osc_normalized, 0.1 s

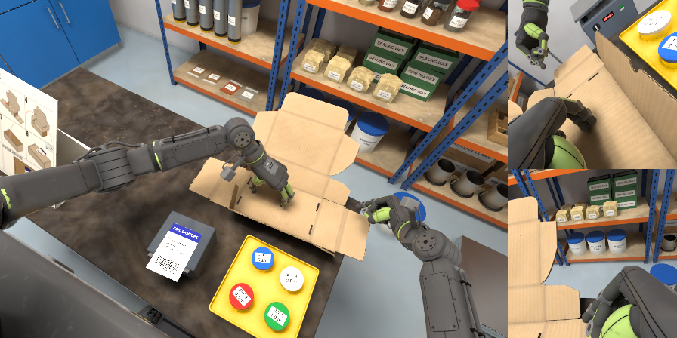R 567 -320 60, 8 71 -70, 98 -20 -9, 0, tips 21 44 80, 17 48 125, 6 44 74, -10 40 66, -22 39 60. L 505 -82 17, 1 0 -100, -7 100 0, 73, tips 15 -2 124, 24 -91 125, 7 -89 125, -10 -40 66, -21 -39 60. Base. Camera 100 -181 702, 55 21 -81, 45 -89 7

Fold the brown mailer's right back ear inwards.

[0.104, 0.021, -0.065, 0.000, 0.000, 0.000, 1.00, 0.000, 0.000, 0.000, 0.000, 0.000, 0.000, 0.000, 0.000, 0.000, 0.000, 0.000, 0.000, 0.000, 0.000, 0.000, 0.000, 0.000, 0.000, 0.000, 0.000, 0.000, -0.51, 0.000, 0.000, 0.000, 0.000, 0.000, 0.000, 0.000, 0.000, 0.000, 0.000, 0.000, 0.000, 0.000, 0.000, 0.000, 0.000, 0.000, 0.000]
